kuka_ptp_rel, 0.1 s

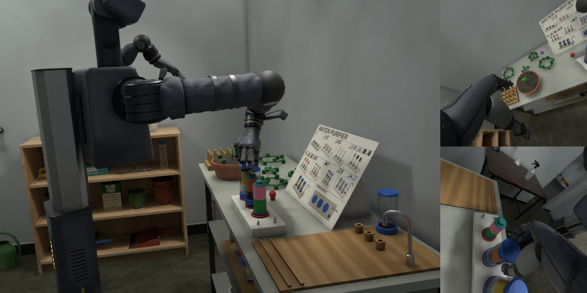R joints 93 16 -107 81 114 -107 -150, 465 -109 169, 0 1 -100, -83 -55 0, 59, tips 15 10 125, 24 84 126, 6 84 126, -10 41 65, -21 39 59. L joints 93 89 -54 120 96 -90 23, 404 378 427, 0 0 -100, -98 18 0, 96, tips 15 12 123, 21 -106 124, 4 -106 125, -13 -107 122, -28 -104 102. Torso joints 713. Base. Camera -261 -1140 502, 50 85 -20, 86 -51 -5

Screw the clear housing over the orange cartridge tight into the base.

R: PTP_REL {A1 0.88, A2 -0.44, A3 -1.05, A4 0.84, A5 -0.83, A6 0.24, A7 -2.81}
R: GRIP(59.3)
L: PTP_REL {A1 0.08, A2 -0.31, A3 0.07, A4 -0.12, A5 -0.09, A6 -0.25, A7 0.14}
